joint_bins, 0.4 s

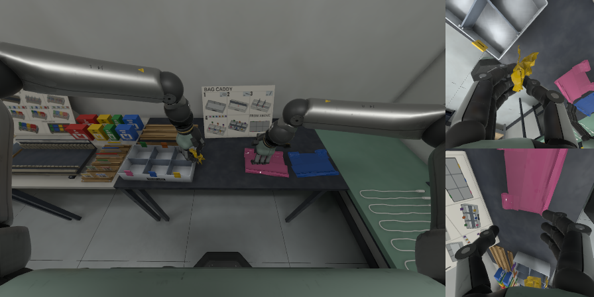R joints 97 43 -105 114 -63 -21 -24, 575 -159 903, 42 10 -90, -91 0 -42, 74, tips 0 -47 145, 23 46 147, 0 46 147, -23 45 147. L joints 116 28 -120 107 -61 14 -64, 526 115 942, 6 -8 -100, 61 -79 10, 1, tips 0 11 145, 23 -11 147, 0 -9 147, -23 -10 147. Torso joints 706. Base. Head 0 49. Camera 134 0 1430, 66 0 -75, 0 -100 0

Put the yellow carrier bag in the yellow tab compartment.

128 128 128 128 128 128 128 151 128 128 128 128 128 128 128 128 128 128 128 128 135 106 113 106 113 149 69 0 128 128 128 128 128 128 128 128 128 128 128 128 128 128 128 128 128 128
